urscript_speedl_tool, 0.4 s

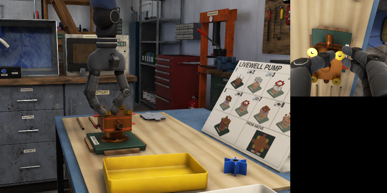R -109 196 980, 0 100 0, -93 1 -36, 14, tips 0 -19 176, 15 17 177, -15 18 178. Base. Camera 331, 0 16 99, 100 -1 0

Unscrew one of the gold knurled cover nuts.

speedl(in_tool([-0.003, 0.000, 0.002, -0.01, -0.01, -1.00]), a=5)
rq_move(254)
set_thumb([0.000, 0.000, 0.000])
set_index([0.000, 0.000, 0.000])
set_middle([0.000, 0.000, 0.000])
set_base([0.000, 0.000, 0.000])
